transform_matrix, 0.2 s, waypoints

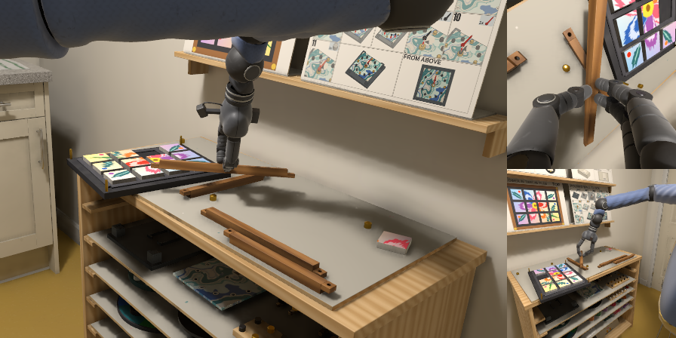R 731 -221 94, 26 29 -92, 72 58 39, 3, tips 0 -10 175, 15 15 178, -15 15 178. Base. Camera -245 -902 493, 80 50 -33, 55 -83 7
matrix: -0.644 0.718 0.263 0.731 0.763 0.577 0.293 -0.221 0.058 0.390 -0.919 0.094; gripper: 0.003; thumb: 0.000 -0.010 0.175; index: 0.015 0.015 0.178; middle: -0.015 0.015 0.178
base: 0.000 0.000 0.000

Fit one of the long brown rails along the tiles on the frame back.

matrix: -0.802 0.553 0.228 0.710 0.595 0.699 0.397 -0.168 0.060 0.453 -0.889 0.093; gripper: 0.000; thumb: 0.000 -0.004 0.173; index: 0.015 0.009 0.176; middle: -0.015 0.009 0.175
